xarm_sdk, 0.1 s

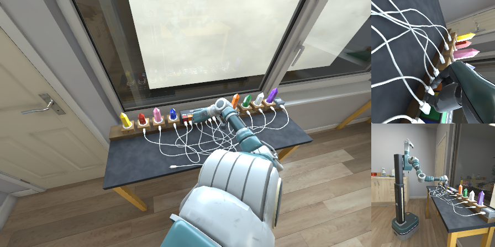R 344 -595 64, 39 -31 -87, 66 75 3, 4, tips 19 35 124, 15 64 126, 6 45 63, -10 43 56, -22 42 51. Base. Head -58 48. Camera 92 -71 695, 36 -56 -75, -84 -54 0
arm.set_servo_cartesian([343.6, -594.9, 64.5, 178.2, 30.0, 137.8])
arm.set_gripper_position(34)
arm.move_thumb(19.0, 35.5, 123.9)
arm.move_index(15.3, 63.7, 125.8)
arm.move_middle(6.3, 45.0, 62.7)
arm.move_ring(-10.0, 43.0, 55.9)
arm.move_little(-22.2, 41.6, 50.7)
base.move(0.0, 0.0, 0.0)
head.move(-57.6, 48.0)

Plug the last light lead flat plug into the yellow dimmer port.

arm.set_servo_cartesian([338.9, -590.5, 62.2, 178.7, 29.8, 137.6])
arm.set_gripper_position(49)
arm.move_thumb(19.0, 33.5, 122.9)
arm.move_index(15.3, 64.7, 124.8)
arm.move_middle(6.3, 45.0, 62.6)
arm.move_ring(-10.4, 42.6, 56.0)
arm.move_little(-21.2, 41.6, 51.5)
base.move(0.2, -0.3, 0.0)
